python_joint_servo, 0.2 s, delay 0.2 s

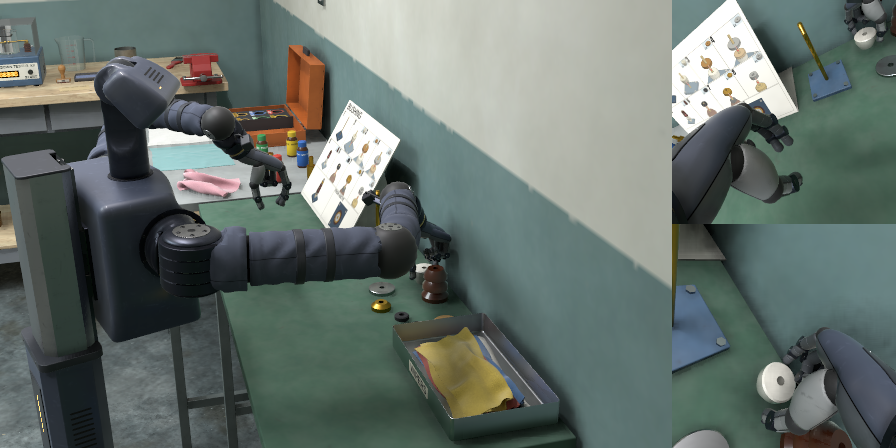R joints 87 25 -93 81 59 -61 53, 665 -62 35, 0 0 -100, 98 22 0, 41, tips 15 8 124, 15 85 126, 6 44 74, -10 40 66, -21 39 60. L joints 117 64 -98 138 76 -80 77, 422 198 163, 0 -5 -100, -100 0 0, 33, tips 16 -22 125, 24 -71 126, 6 -71 126, -10 -40 66, -22 -39 59. Torso joints 615. Base. Camera -378 -1454 843, 47 80 -37, 86 -51 -2
right.servo_j([1.527, 0.435, -1.615, 1.418, 1.038, -1.062, 0.917])
right.gripper.move(0.041)
right.move_thumb(0.015, 0.008, 0.124)
right.move_index(0.015, 0.085, 0.126)
right.move_middle(0.006, 0.044, 0.074)
right.move_ring(-0.010, 0.040, 0.066)
right.move_little(-0.021, 0.039, 0.060)
left.servo_j([2.050, 1.123, -1.710, 2.417, 1.318, -1.401, 1.347])
left.gripper.move(0.033)
left.move_thumb(0.016, -0.022, 0.125)
left.move_index(0.024, -0.071, 0.126)
left.move_middle(0.006, -0.071, 0.126)
left.move_ring(-0.010, -0.040, 0.066)
left.move_little(-0.022, -0.039, 0.059)
torso.move(0.615)
base.move(0.000, 0.000, 0.000)

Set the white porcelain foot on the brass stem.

right.gripper.move(0.032)
right.move_thumb(0.015, 0.015, 0.124)
right.move_index(0.015, 0.078, 0.126)
right.move_little(-0.021, 0.039, 0.059)
left.gripper.move(0.034)
left.move_thumb(0.015, -0.022, 0.125)
left.move_little(-0.021, -0.039, 0.059)
